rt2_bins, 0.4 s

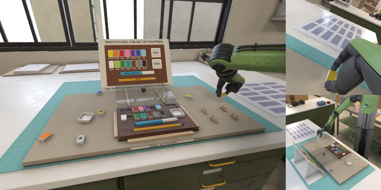R 332 -548 80, 18 -22 -96, -47 -88 12, 13, tips 15 27 124, 16 67 126, 6 44 66, -10 41 57. Camera 192 91 337, 63 -64 -44, -71 -71 1

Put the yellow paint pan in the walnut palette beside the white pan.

0 137 133 128 128 128 132 255 128 128 128 128 128 128 128 129 127 128 128 128
